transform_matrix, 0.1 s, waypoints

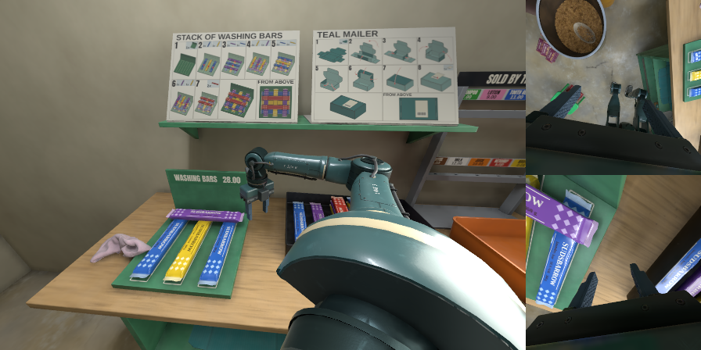R 390 -482 106, 1 -1 -100, -31 -95 0, 59. L 423 228 361, 0 0 -100, 0 -100 0, 110. Base. Head -55 26. Camera 82 -75 506, 52 -74 -44, -82 -57 0
right matrix: 0.949 -0.314 0.012 0.390 -0.314 -0.950 -0.008 -0.482 0.014 0.004 -1.000 0.106; gripper: 0.059
left matrix: 1.000 0.000 0.000 0.423 0.000 -1.000 -0.001 0.228 0.000 0.001 -1.000 0.361; gripper: 0.110
base: 0.000 0.000 0.000
head: -0.960 0.455

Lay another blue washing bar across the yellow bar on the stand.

right matrix: 0.880 -0.475 0.008 0.368 -0.475 -0.880 -0.006 -0.508 0.009 0.002 -1.000 0.106
head: -0.950 0.455
